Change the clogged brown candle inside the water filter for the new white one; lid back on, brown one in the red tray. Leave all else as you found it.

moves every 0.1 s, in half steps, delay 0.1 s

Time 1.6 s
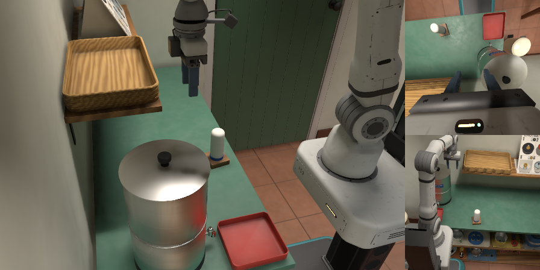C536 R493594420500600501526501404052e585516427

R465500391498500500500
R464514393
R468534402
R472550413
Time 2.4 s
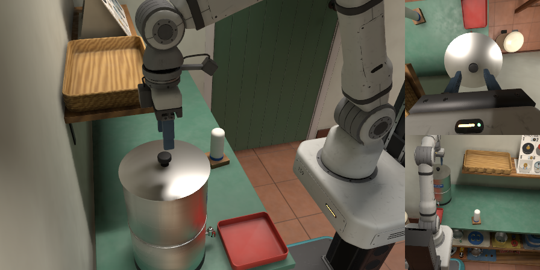C536 R482605387500600500527500404052e568522416

hold
hold
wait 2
R498516500
R494532499
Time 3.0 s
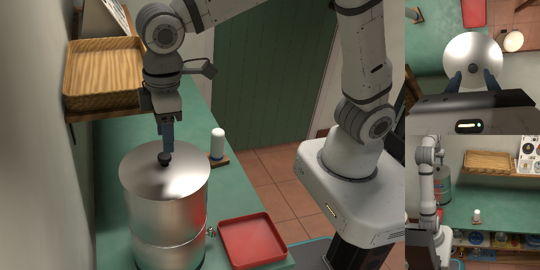C536 R482606386500600500527500404052e568522415

R494546499
R496548499
R500542500
R500534500
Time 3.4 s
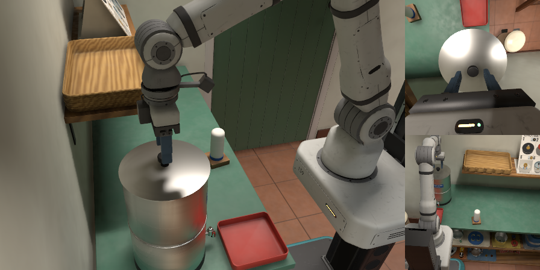C536 R481614386500600500527500404052e565524415

R498520500
hold
hold
hold
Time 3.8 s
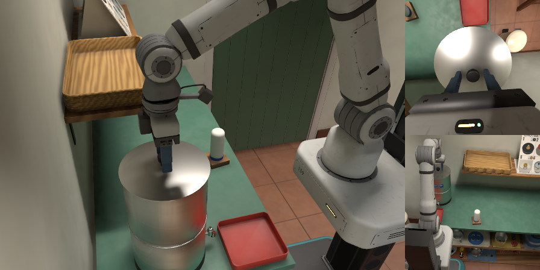C536 R481618386500600500527500404052e563525414

hold
R502498500500500500460
R502498500500500500460
R500500500500500500460
R500500500500500500460
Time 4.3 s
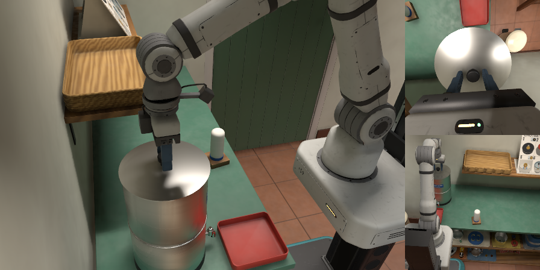C536 R481618386500600500527500404041e563524414

R500500500500500500464
hold
hold
hold
R500480500
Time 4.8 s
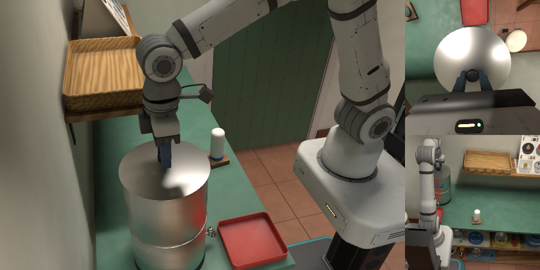C536 R481618386500600500527500404029e563524414

R502460500
R514434510
R532420522
R556422542
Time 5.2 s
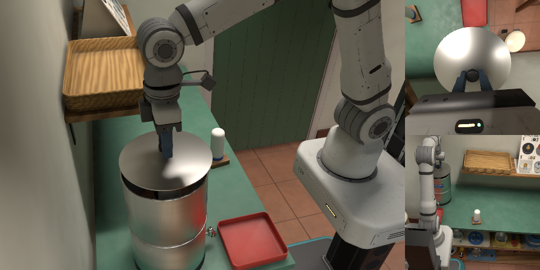C536 R482610387500600500527500404029e566523415

R576440559
R587466574
R588486581
R585508584
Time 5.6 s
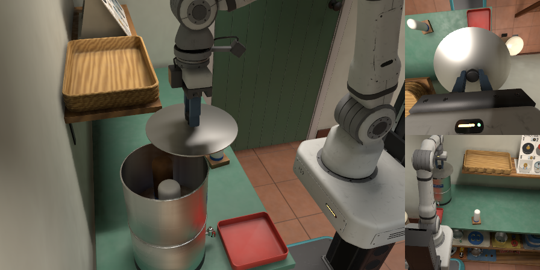C536 R497599400499600500527500404029e583517422

R582522586
R576538586
R568552584
R553570581
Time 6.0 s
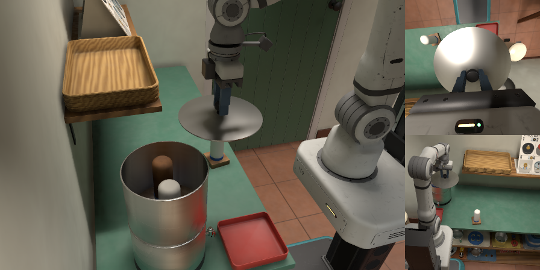C536 R513604417500600499527500404029e600514428

R538584573
R518598560
R503608548
R487614536
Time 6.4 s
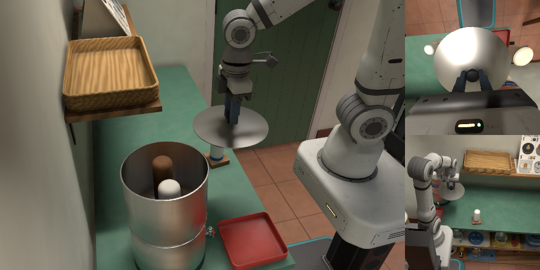C536 R520622430500600499527499404029e601514429

R479616528
R476616521
R475616517
R474616512
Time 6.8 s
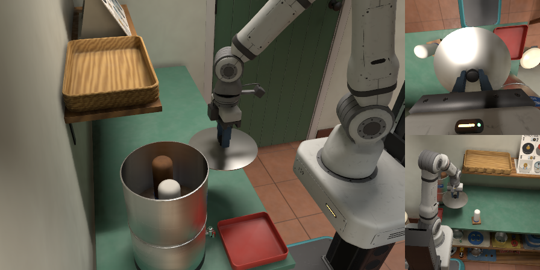C536 R516646436500600500527500404029e582517431

R475616508
R478618507
R480618506
R485612505
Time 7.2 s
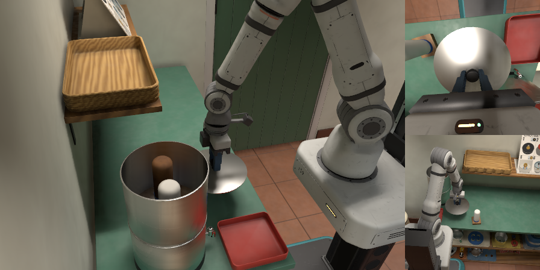C536 R512670438500600500527500404029e558526433

R489602502
R496578501
R500556500
R500538500
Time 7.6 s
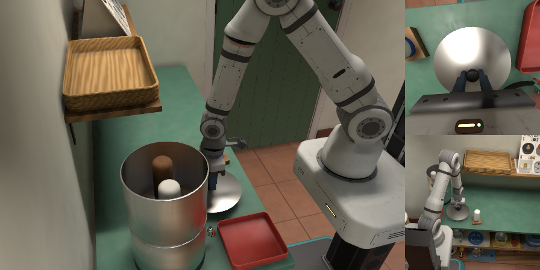C536 R510689438500600500527500404029e539540435

R500530500
R500516500
hold
hold
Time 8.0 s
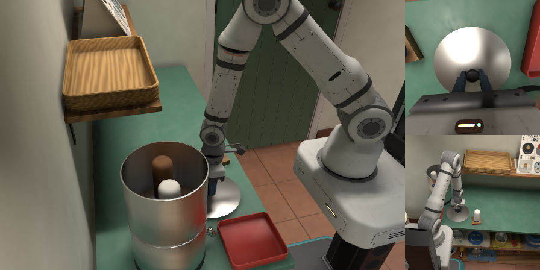C536 R510694438500600499527500404029e534544436

R500504500500500500513
hold
hold
hold
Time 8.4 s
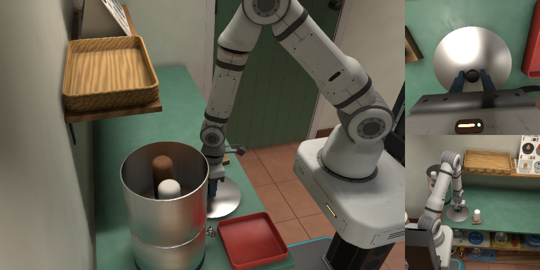C536 R510694438500600499527500404042e534545436

hold
hold
hold
R502482500500500500521
R502464500500504500500
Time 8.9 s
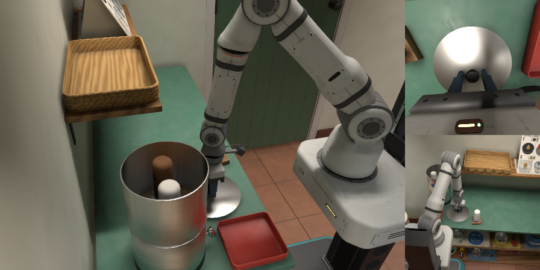C536 R510694438500600499527500404042e534545436

R500446500500514500500
R499438498500526500500
R499434496500536500500
R499432494500540500500
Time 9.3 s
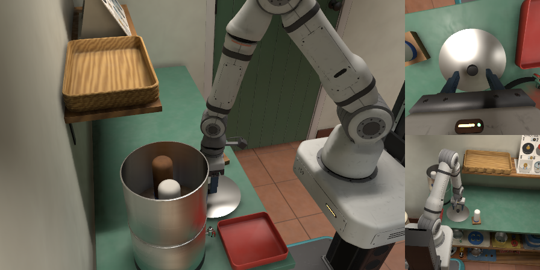C536 R510685438500600500518500402063e541538435

R498432493500540498500
R496432491500540498500
R495432488500540500500
R493432486500540500500
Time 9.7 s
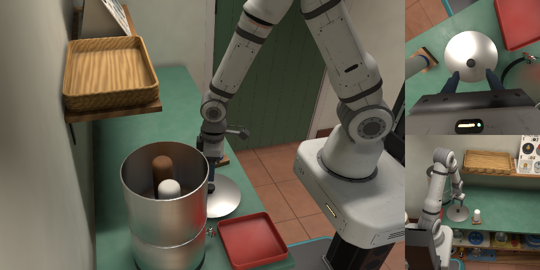C536 R510671437500600500490500401063e552529433

R493432486500540500500
R493432486500540500500
R494432484500540500500
R494432484498540500500
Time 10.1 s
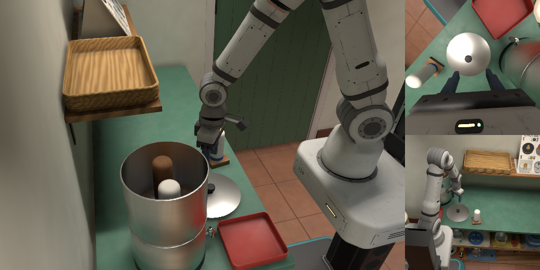C536 R508657434500600500462500407063e564523431

R492434484498540500500
R492434484500540500500
R492434482500540500500
R490432481500540500500
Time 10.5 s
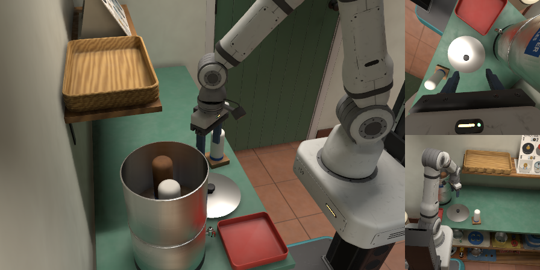C536 R507644431500600500438500422063e573519429

R488434481498540500500
R485436478498540500500
R481438475500540500500
R480440473500540498500
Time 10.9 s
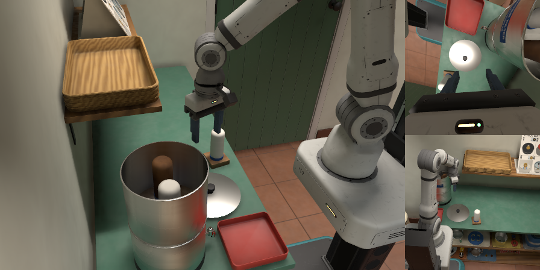C536 R504630427500600500418499442063e581517428

R476444470500540498500
R473448467500540500500
R470452462500540500500
R467456459498540500500
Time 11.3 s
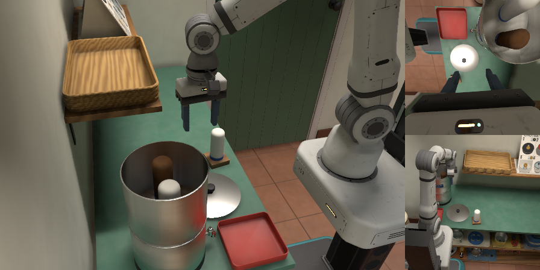C536 R499619421500600500405500468063e582516427

R463462456498540500500
R460468453500540500500
R458478451500540500500
R454488450500540500500
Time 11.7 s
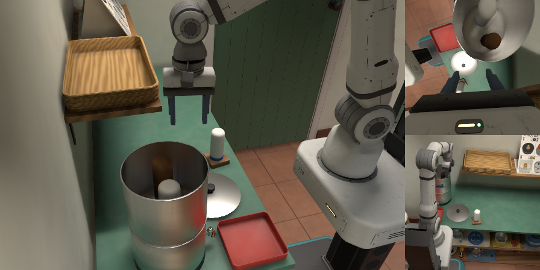C536 R492610412500600500400500495063e578518425

R454500450500540500500
R456512450500540500500
R462526454500538502500
R468536463500536502500
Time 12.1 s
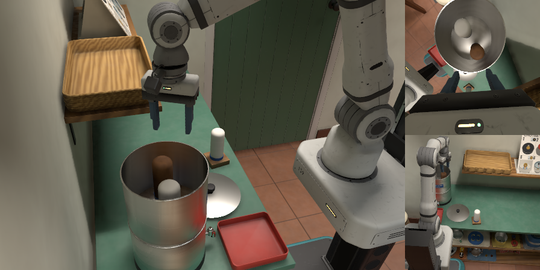C536 R483610402501600501403500523063e570521420

R479538476500530502500
R489532487498524500500
R495518495
R498508500500504500500
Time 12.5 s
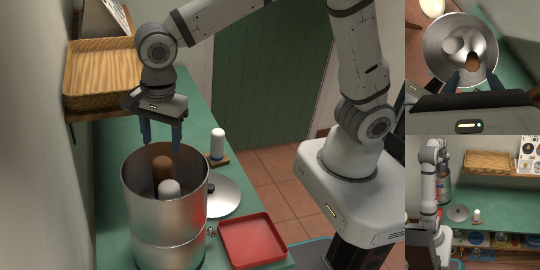C536 R479616396500600501409500542063e563524418

hold
hold
R502498500
hold
hold
